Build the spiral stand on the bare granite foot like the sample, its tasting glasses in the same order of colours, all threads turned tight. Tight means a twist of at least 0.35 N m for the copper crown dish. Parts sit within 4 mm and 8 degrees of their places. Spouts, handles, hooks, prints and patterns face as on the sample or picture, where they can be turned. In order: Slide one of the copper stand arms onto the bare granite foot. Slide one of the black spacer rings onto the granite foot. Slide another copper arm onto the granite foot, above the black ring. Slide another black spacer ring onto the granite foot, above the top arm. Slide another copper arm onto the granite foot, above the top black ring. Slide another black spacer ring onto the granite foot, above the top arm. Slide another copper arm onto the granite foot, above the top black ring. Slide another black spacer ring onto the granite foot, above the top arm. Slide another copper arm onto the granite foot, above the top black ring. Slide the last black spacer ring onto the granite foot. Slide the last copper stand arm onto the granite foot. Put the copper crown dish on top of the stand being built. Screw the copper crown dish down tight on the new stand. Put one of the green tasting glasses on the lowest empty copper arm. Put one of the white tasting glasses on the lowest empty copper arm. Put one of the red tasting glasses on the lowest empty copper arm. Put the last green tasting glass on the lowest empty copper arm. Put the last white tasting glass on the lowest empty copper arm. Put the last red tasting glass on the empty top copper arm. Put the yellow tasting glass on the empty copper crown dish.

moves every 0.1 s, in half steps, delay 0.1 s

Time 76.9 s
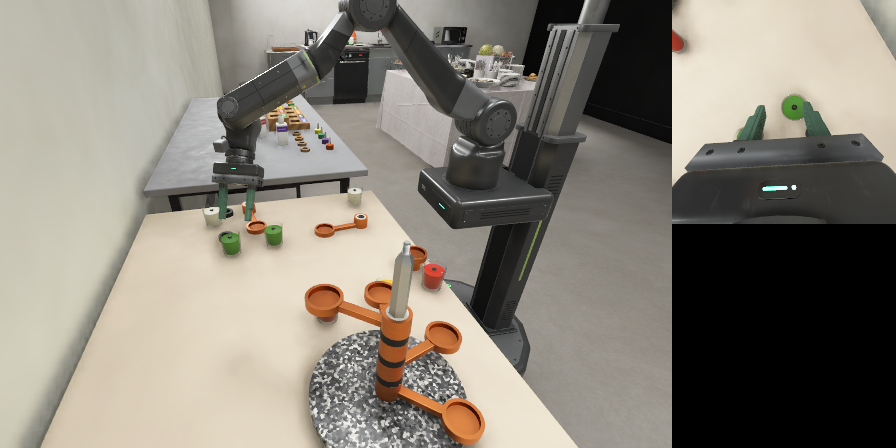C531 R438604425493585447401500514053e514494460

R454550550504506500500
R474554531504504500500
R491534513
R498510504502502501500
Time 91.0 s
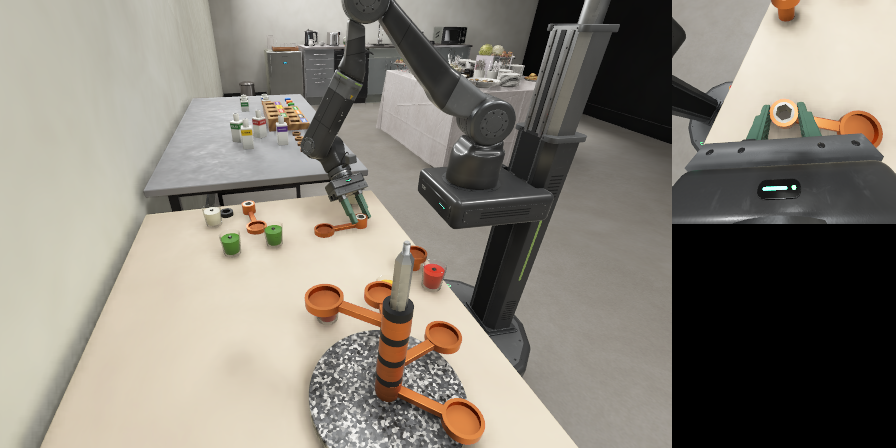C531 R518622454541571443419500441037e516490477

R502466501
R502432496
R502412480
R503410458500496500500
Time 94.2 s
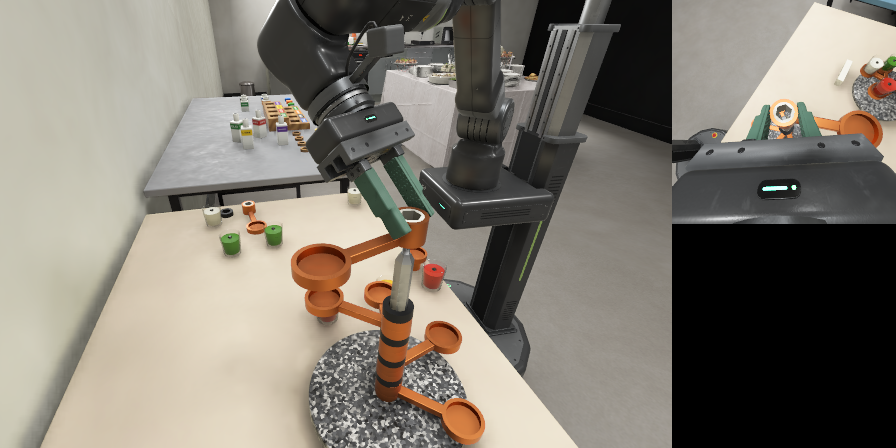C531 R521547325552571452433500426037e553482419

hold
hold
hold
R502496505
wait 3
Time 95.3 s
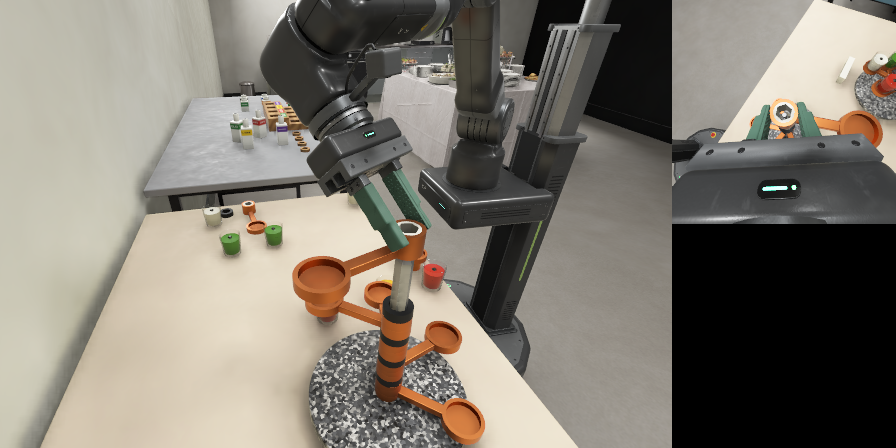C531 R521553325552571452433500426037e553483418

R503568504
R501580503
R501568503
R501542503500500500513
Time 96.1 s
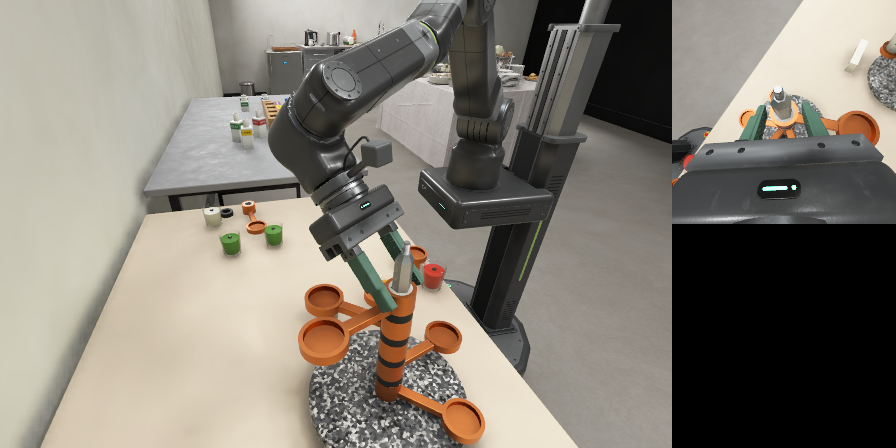C531 R521573325552571452433500426050e549490414

hold
R486476517500498500500
R466458536501494503500
R450464562503484504500
R443486578504474505500
R439508585505470507500
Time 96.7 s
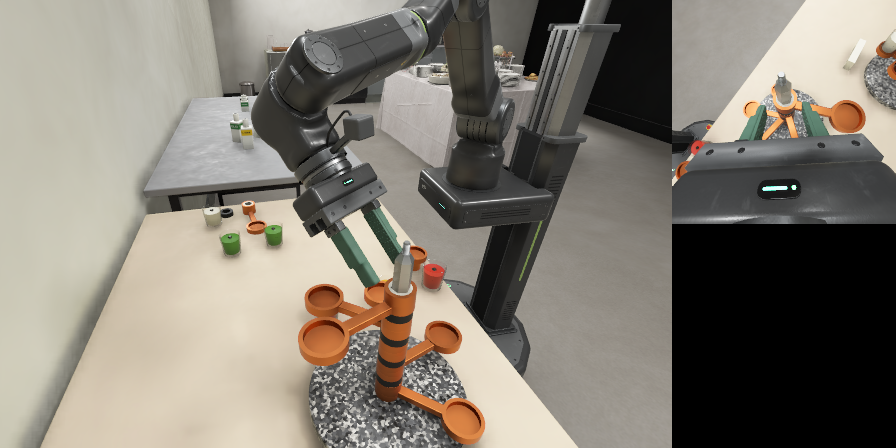C531 R514567332554572456437500422050e547488417

R442520589505470507500
R444526590505470507500
R442526589504470509500
R443526587504470509500
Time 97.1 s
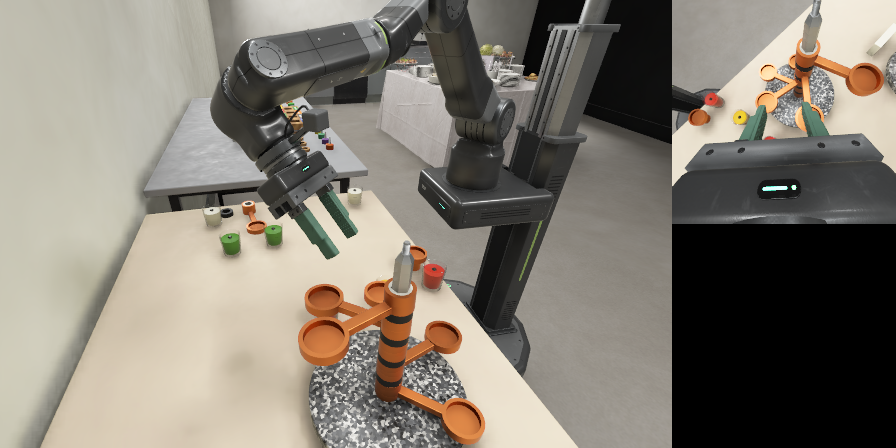C531 R501570351558576471456500410050e538493420

R443526587502472508500
R444528590502472508500
R444526590502470508503
R443526587502470508500
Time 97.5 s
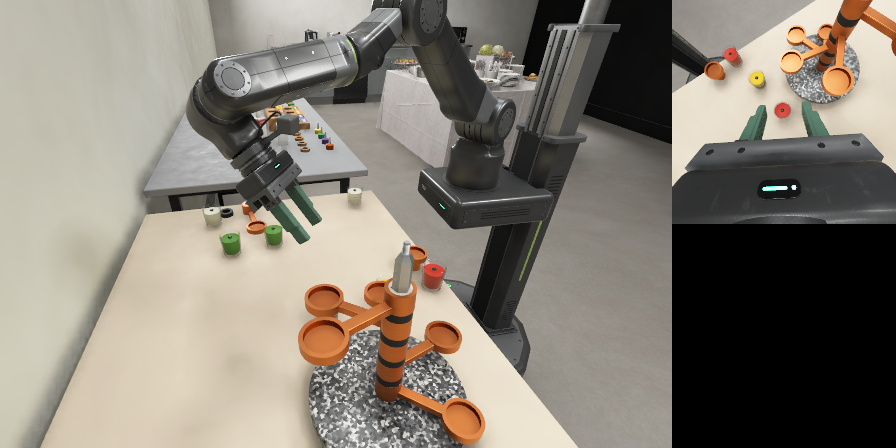C531 R488577369558580485476499403050e530498424

R443528587501470510500
R442526589501470510500
R442526589501472510500
R443526587500472509500
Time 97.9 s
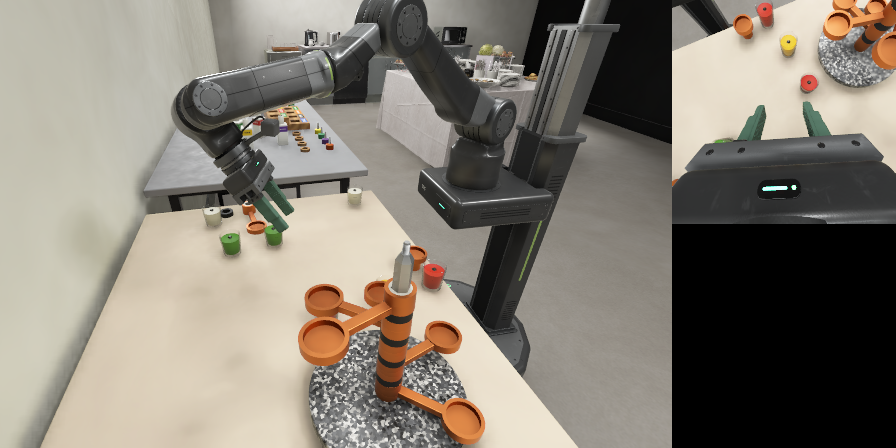C531 R475583388554584498498499400053e524503427

R443526587500470509500
R442526589500470509500
R442526589500470509500
R442526589499472511500
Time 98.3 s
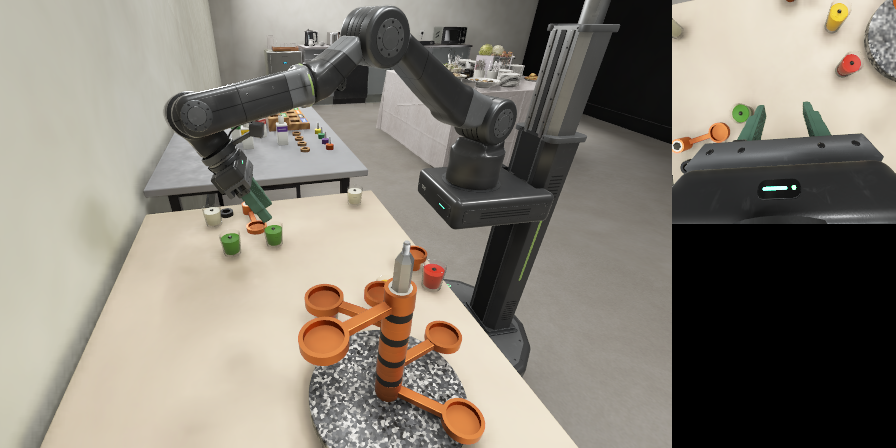C531 R462589407548587509520500402053e517508432

R443526587497472510500
R443526587497470510500
R443528587498470508500
R441526586498470508500
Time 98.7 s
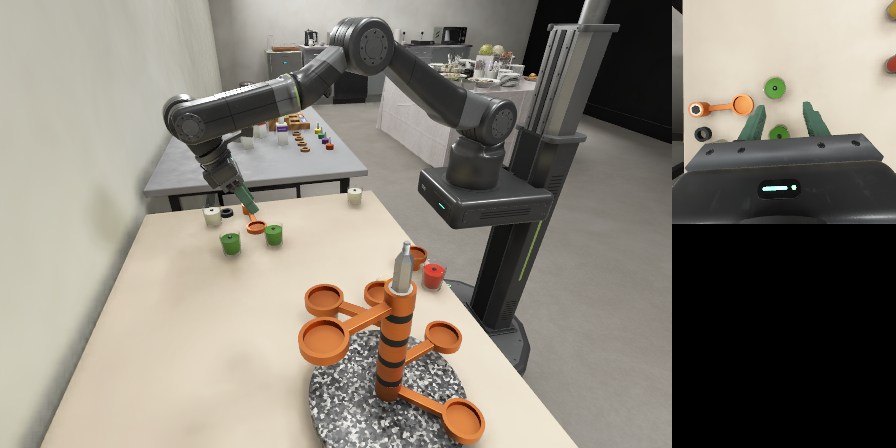C531 R450595426540590517540500408053e511512439

R441526586495470509500
R443526587495472509500
R443526587495472509503
R441526586493470508500
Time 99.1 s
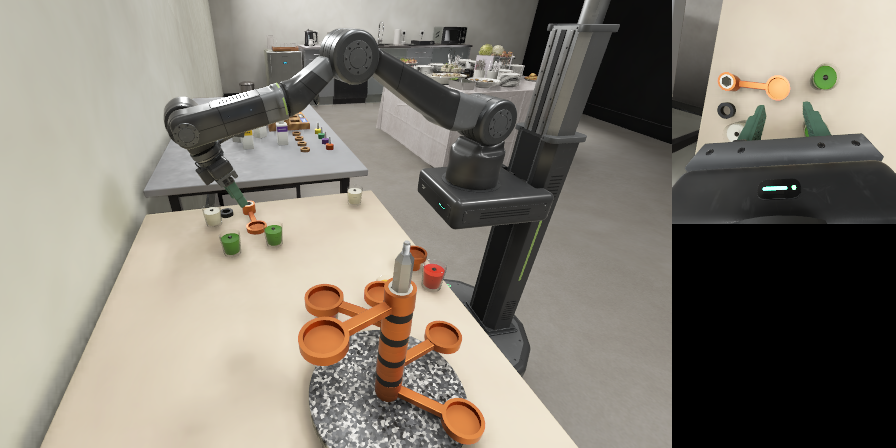C531 R437601444530593522559500419053e506517447

R441526586493470508500
R444532586494470506500
R449540577494470506500
R463550555494472506500
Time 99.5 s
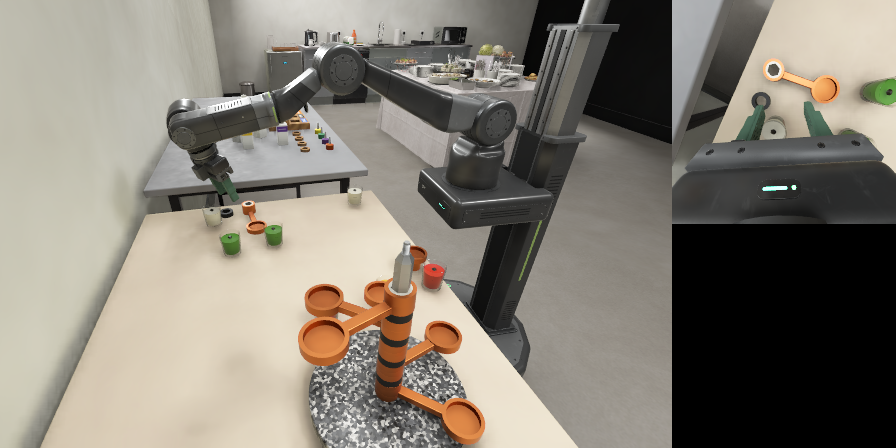C531 R424607463521595523576499435056e500525456

R480550532494478506500
R492532514498488504500
R500510504499496502500
hold
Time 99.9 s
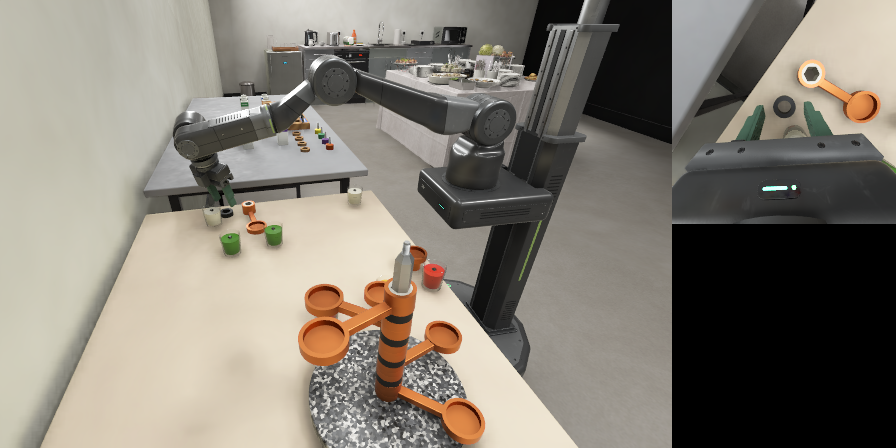C531 R418617471514596522585500447056e497530460

R503496499
hold
hold
R503498499
R504498497
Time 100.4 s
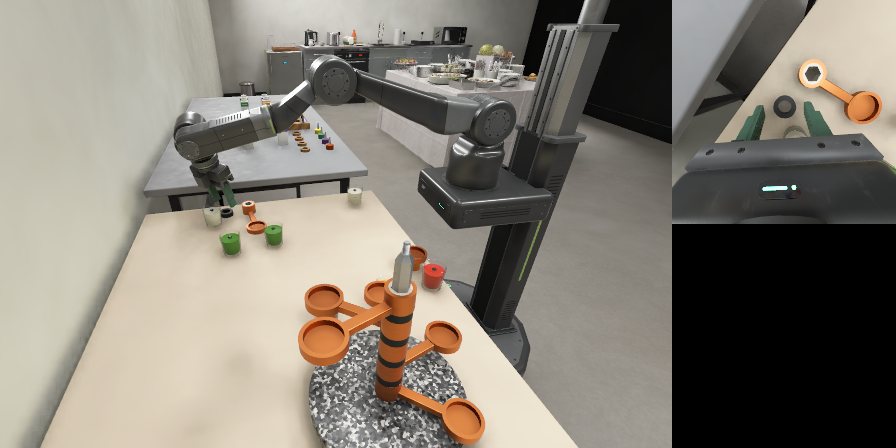C531 R418617471514597522585500448056e497530460

hold
hold
hold
R502520501
R500540500
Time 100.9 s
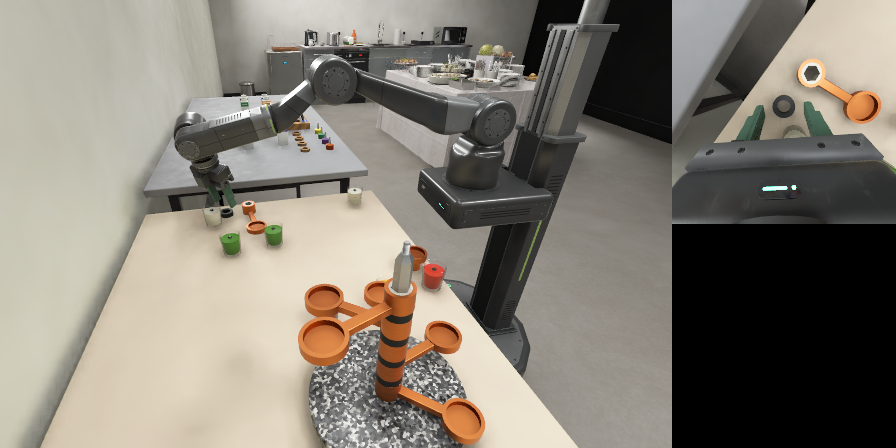C531 R418617471514597522585500448056e498530460

R500542500
R502530501
R504516500
hold
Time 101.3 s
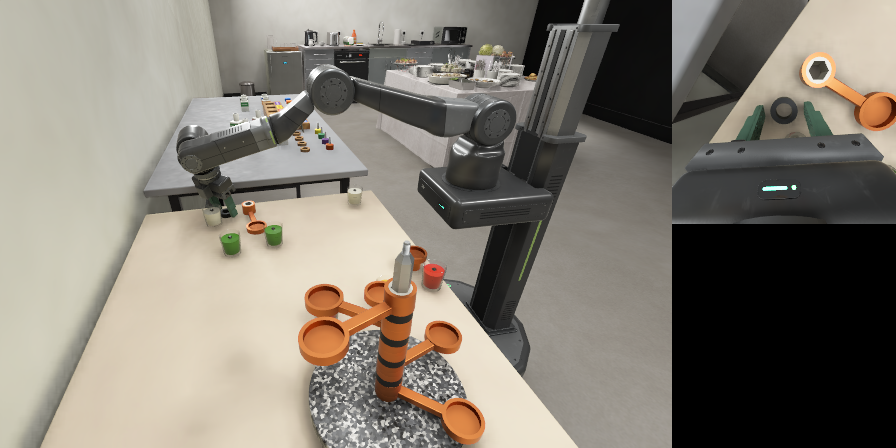C531 R418625471514597522585500448056e496535460

hold
R502498501500500500469
hold
hold
hold
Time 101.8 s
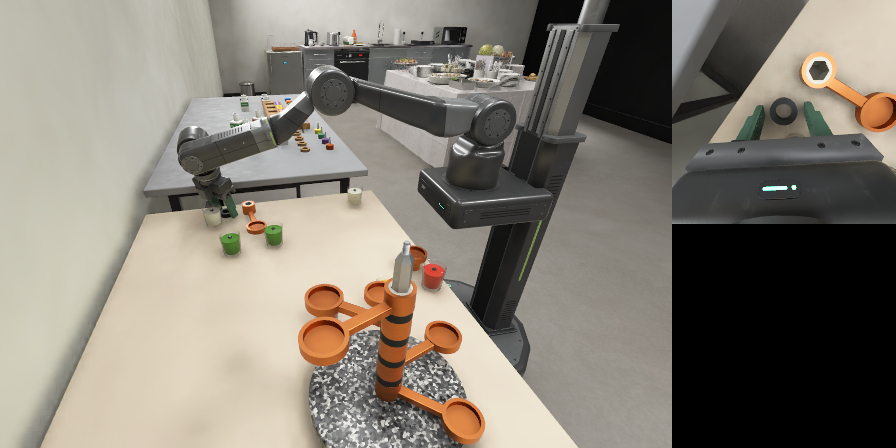C531 R418626471514597522585500448056e496536460

hold
hold
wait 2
R502466501500500500490
R503430499500498500500
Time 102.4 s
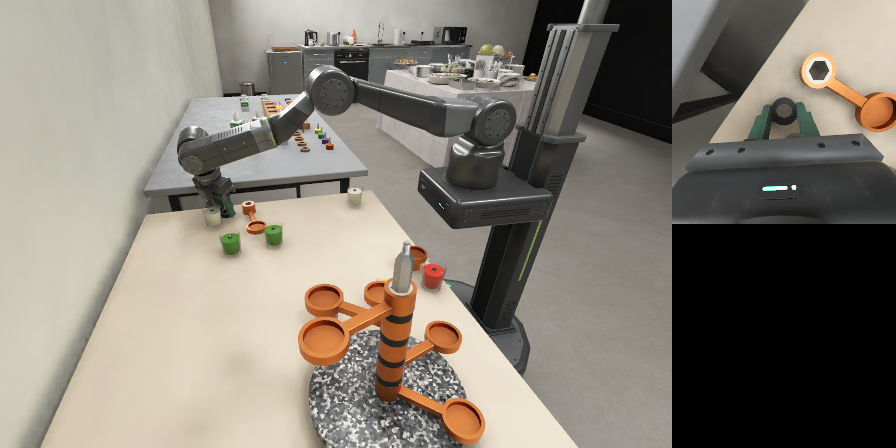C531 R418626471514597522585500448035e496536460

R508404490499488502500
R516402479500478500500
R529408459502470501500
R543422442502466501500
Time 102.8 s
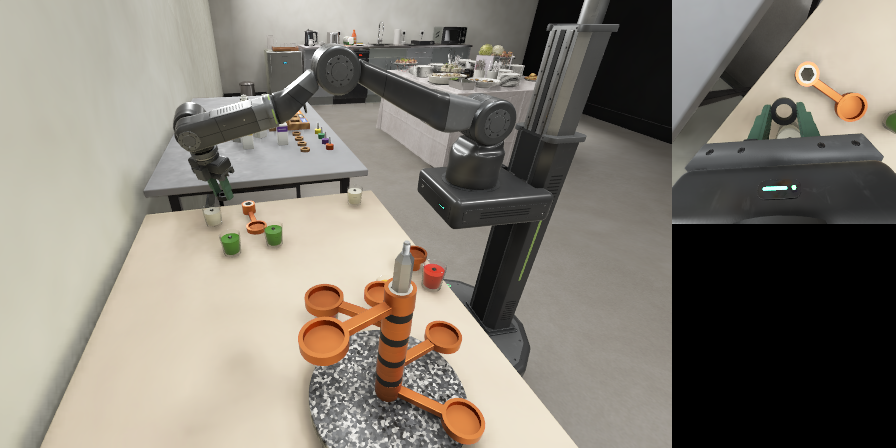C531 R419608469512597523589500455035e500522459

R553436429500466500500
R557450422501468498500
R559458418501470498500
R560462416500470500500
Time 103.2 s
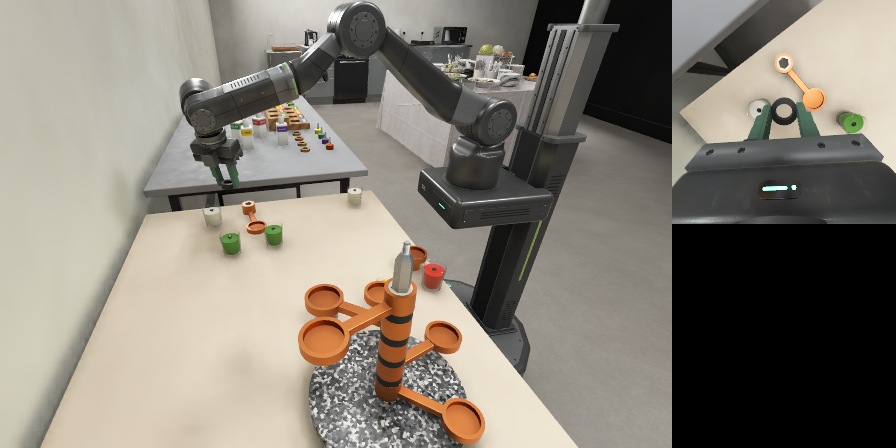C531 R430594454505596526598500478035e511503451

R561464417498470499500
R561466417498470499500
R561466417500470500500
R562464416500470500500
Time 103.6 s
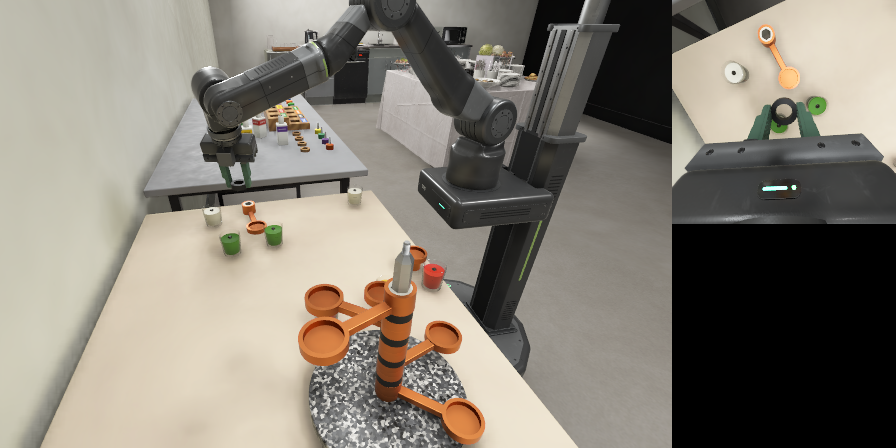C531 R442587436500597526600500501035e523491443

R561464415500470500500
R560466416498470499500
R561466417498470499500
R561464417500472500500
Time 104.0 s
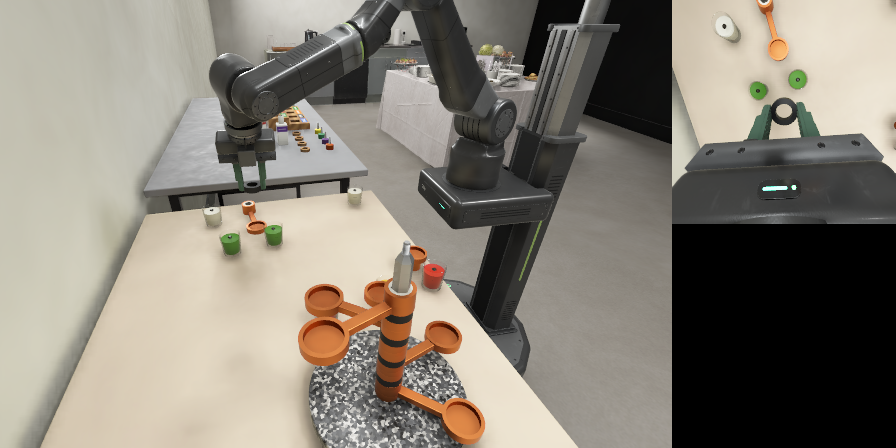C531 R455580417493596525597500524035e535483436

R561464417500472500500
R561464417500470500500
R560466419500470500500
R559466418498470499500
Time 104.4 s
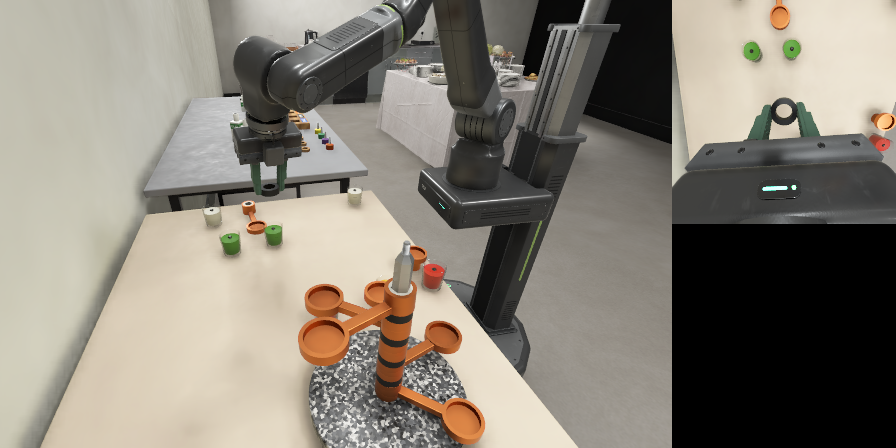C531 R468572399488596524590500544035e546478431

R560466416498470499500
R560464416500470500500
R561464417500470500500
R561464417500470500500
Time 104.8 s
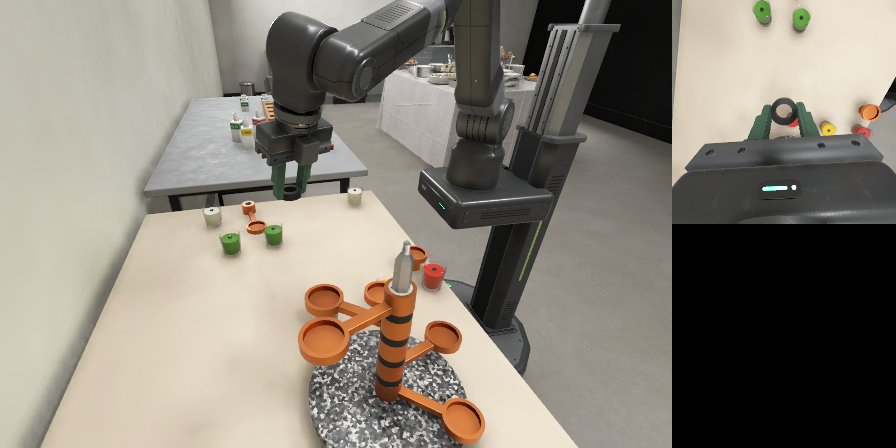C531 R481565380483596520577500564035e556476426

R560464419498470499500
R560466419498470499500
R561466417500470500500
R561466417500470500500
